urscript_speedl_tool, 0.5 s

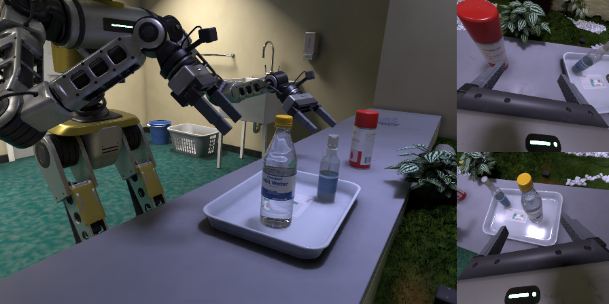R 7 117 600, 71 69 -13, -18 0 -98, 108. L 284 188 938, 61 54 -58, -69 1 -72, 110. Camera 321, 1 28 96, 100 -3 0

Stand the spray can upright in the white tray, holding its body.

speedl(in_tool([0.004, 0.000, -0.036, 0.00, 0.00, 0.00]), a=5) # right
rq_move(6) # right
speedl(in_tool([-0.048, -0.176, 0.004, 0.16, 0.22, -0.11]), a=5) # left
rq_move(0) # left
